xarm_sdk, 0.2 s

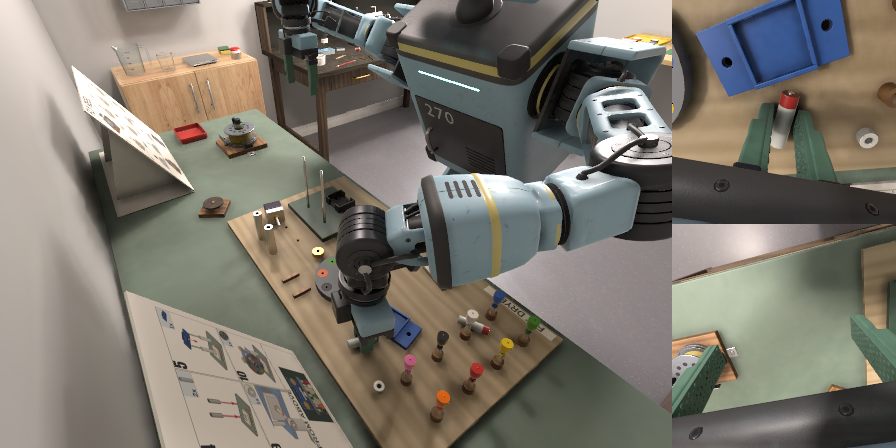R 362 -310 231, 0 0 -100, 1 100 0, 110. L 604 273 27, -1 1 -100, 31 95 1, 19. Base. Camera 800 510 522, -42 -65 -64, -83 56 -3
right.set_servo_cartesian([361.9, -310.3, 231.1, -179.8, 0.2, 179.4])
right.set_gripper_position(850)
left.set_servo_cartesian([604.0, 272.7, 27.3, 179.6, -0.5, 161.8])
left.set_gripper_position(148)
base.move(0.0, 0.0, 0.0)

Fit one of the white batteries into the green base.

right.set_servo_cartesian([362.0, -310.1, 231.1, -179.8, 0.3, 179.4])
left.set_servo_cartesian([603.9, 272.9, 29.7, 179.7, -0.5, 161.9])
left.set_gripper_position(217)
base.move(-0.1, -0.1, 0.0)
